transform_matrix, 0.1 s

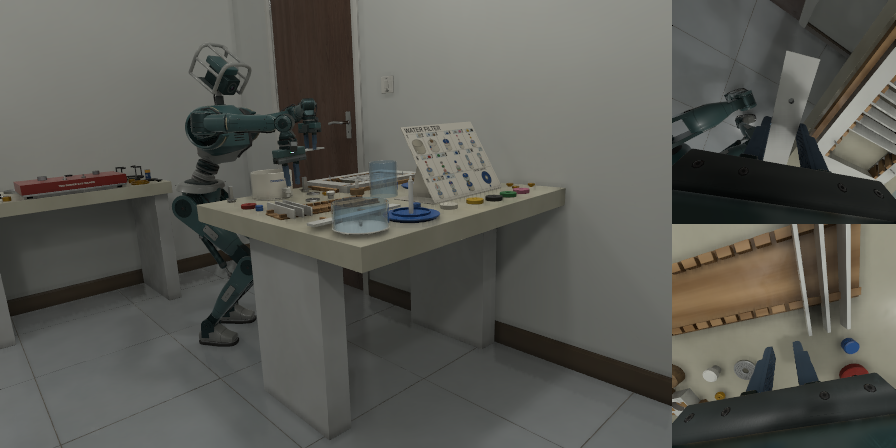R 489 -500 836, 5 5 -100, -73 -68 -7, 26. L 400 201 912, 0 0 -100, 91 -42 0, 35. Base. Camera 943 -2128 1055, -18 96 -22, 98 17 -6
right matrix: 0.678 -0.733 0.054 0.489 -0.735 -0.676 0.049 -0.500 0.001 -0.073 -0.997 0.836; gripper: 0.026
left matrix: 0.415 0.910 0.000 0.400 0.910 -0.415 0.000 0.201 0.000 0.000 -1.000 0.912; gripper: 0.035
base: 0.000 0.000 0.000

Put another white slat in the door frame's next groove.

right matrix: 0.673 -0.739 0.010 0.483 -0.740 -0.673 0.007 -0.541 0.002 -0.012 -1.000 0.827
left matrix: 0.415 0.910 -0.001 0.400 0.910 -0.415 -0.001 0.201 -0.001 0.000 -1.000 0.913; gripper: 0.000
